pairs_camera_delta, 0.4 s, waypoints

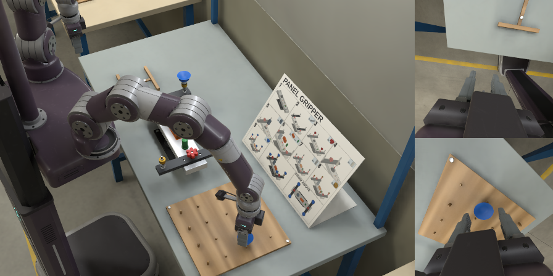R 115 283 1606, 0 67 75, -32 71 -63, 64. L -493 -347 2030, 0 67 75, 39 69 -61, 37. Base. Camera 1448, 0 -67 -74

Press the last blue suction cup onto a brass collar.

R: position x=+0 y=+10 z=+12 rotation rx=+0.0 ry=+0.1 rz=+0.0 | L: position x=+0 y=+0 z=+0 rotation rx=-0.1 ry=+0.0 rz=+0.0 | base forward=+0 left=+0 turn_left=+0.0
